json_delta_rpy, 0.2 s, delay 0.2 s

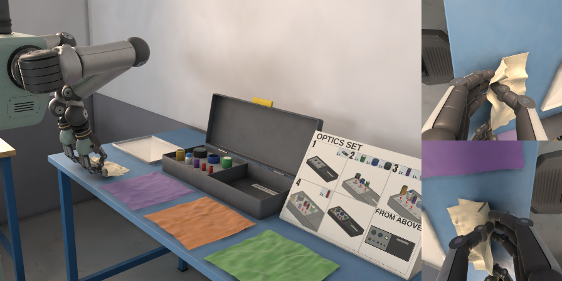R 341 -22 33, 30 -1 -95, -95 5 -30, 0, tips 0 -5 143, 23 3 144, 0 12 147, -23 3 145. L 348 124 33, 31 -3 -95, 95 -5 31, 0, tips 0 7 143, 23 -4 144, 0 -11 147, -23 -3 145. Base. Camera -426 -1441 647, 66 69 -30, 73 -69 2

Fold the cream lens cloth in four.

{"right": {"position": {"x": -3.3, "y": 0.2, "z": -1.1}, "rotation": {"roll": 0.2, "pitch": -0.4, "yaw": 0.0}}, "left": {"position": {"x": -3.1, "y": 0.0, "z": -1.6}, "rotation": {"roll": 0.0, "pitch": -0.3, "yaw": 0.0}}}
